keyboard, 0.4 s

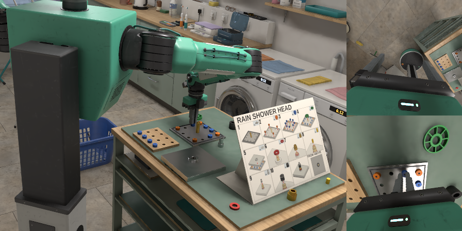R 148 789 1723, 0 100 0, 77 0 64, 9. L -407 431 1857, 0 100 0, 96 0 -27, 110. Base. Camera 837, 3 41 91, 100 -7 0

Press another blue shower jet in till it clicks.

R> f15 s1 L> a1 s1
